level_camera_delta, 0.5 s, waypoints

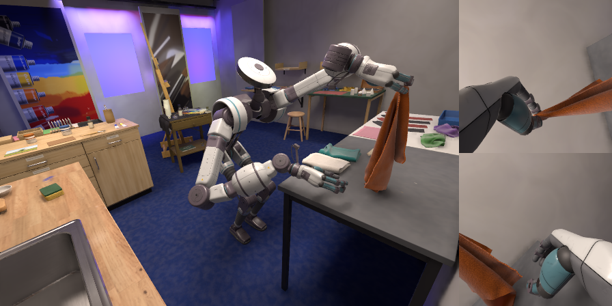R 430 516 777, 96 29 1, 2 -1 -100, 43, tips 21 26 153, 30 90 154, 6 90 154. L 608 143 778, 91 41 10, -11 0 99, 0, tips 23 -47 153, 32 -64 155, 5 -57 153. Base. Camera 1407, -3 41 91, 100 8 0

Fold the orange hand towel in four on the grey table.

R533495493500505500489t500506500i500496500m500495500 L500500500t502470488i497520491m501507496 B500500500
